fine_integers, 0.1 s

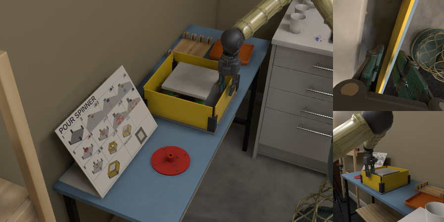R 644 -73 109, 0 0 -100, -100 3 0, 30. Base. Camera 331 1327 1173, 30 -71 -64, -92 -38 -1
64387,-7343,10860,21810,-22547,-29,2997,0,0,0

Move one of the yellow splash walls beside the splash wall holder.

64369,-7294,10836,21868,-22606,14,0,-2,0,0
